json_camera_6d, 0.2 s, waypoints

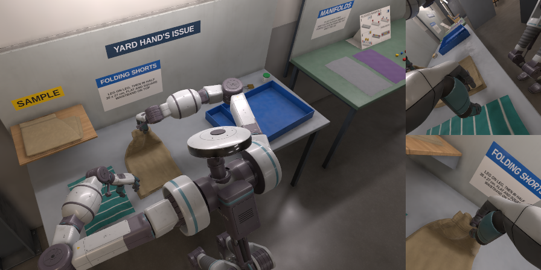R -346 -24 1821, -4 66 75, -58 -63 52, 0, tips 21 52 151, 28 71 155, 5 68 153. L -398 306 1663, -2 67 74, -81 43 -41, 49, tips 21 -23 153, 30 -93 155, 6 -93 155. Base. Camera 2328, 2 -68 -73
{"right": {"position": [-0.346, -0.024, 1.821], "rotation": [-0.812, 0.416, -0.409, -0.582, -0.628, 0.517], "gripper": 0.000, "thumb": [0.021, 0.052, 0.151], "index": [0.028, 0.071, 0.155], "middle": [0.005, 0.068, 0.153]}, "left": {"position": [-0.398, 0.306, 1.663], "rotation": [0.592, 0.605, -0.532, -0.806, 0.430, -0.408], "gripper": 0.049, "thumb": [0.021, -0.023, 0.153], "index": [0.030, -0.093, 0.155], "middle": [0.006, -0.093, 0.155]}, "base": [0.000, 0.000, 0.000]}

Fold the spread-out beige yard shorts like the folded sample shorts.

{"right": {"position": [-0.336, -0.019, 1.803], "rotation": [-0.812, 0.416, -0.408, -0.580, -0.651, 0.490], "gripper": 0.000, "thumb": [0.026, 0.077, 0.140], "index": [0.029, 0.048, 0.145], "middle": [0.006, 0.060, 0.149]}, "left": {"position": [-0.398, 0.306, 1.663], "rotation": [0.592, 0.605, -0.532, -0.806, 0.429, -0.408], "gripper": 0.049, "thumb": [0.021, -0.023, 0.154], "index": [0.030, -0.093, 0.155], "middle": [0.006, -0.093, 0.155]}, "base": [0.000, 0.000, 0.000]}
